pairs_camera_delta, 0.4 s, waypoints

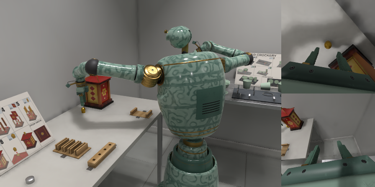R 360 -267 1842, -75 46 47, 34 -33 88, 58. L -393 60 1569, 4 94 35, -4 -34 94, 57. Base. Camera 649, -2 -94 -33

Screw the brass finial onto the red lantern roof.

R: position x=+0 y=+0 z=+0 | L: position x=-4 y=+57 z=+18 rotation rx=+0.1 ry=-0.5 rz=+1.1 | base forward=+0 left=+0 turn_left=+0.0
